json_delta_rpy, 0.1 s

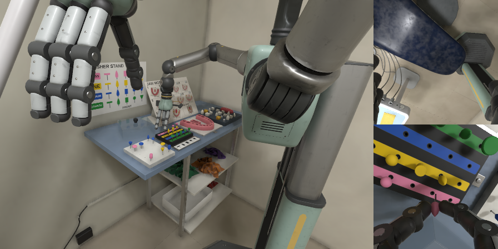R 512 -300 82, -2 11 -99, -7 99 11, 7, tips 0 -14 145, 23 83 143, 0 11 147, -23 91 139. L 319 460 457, 0 0 -100, 0 -100 0, 126, tips 0 76 145, 23 -74 147, 0 -74 147, -23 -74 147. Base. Camera 164 676 520, 21 -90 -39, -97 -25 7

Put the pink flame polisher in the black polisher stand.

{"right": {"position": {"x": 0.7, "y": -0.1, "z": -3.5}, "grip": 0.00}}
